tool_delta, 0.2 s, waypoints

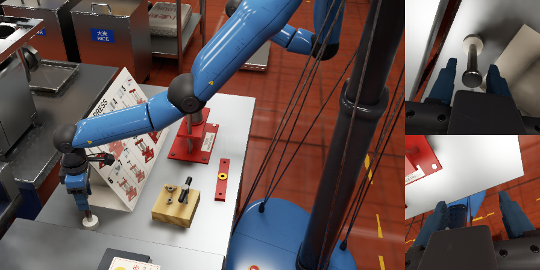R 120 753 1332, 0 100 0, 40 0 91, 74. L -328 860 763, 0 100 0, -10 0 99, 46. Base. Camera 1698, 0 63 77, 100 -1 0

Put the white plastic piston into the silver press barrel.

R500500500 L500500500500500500460 B500500500
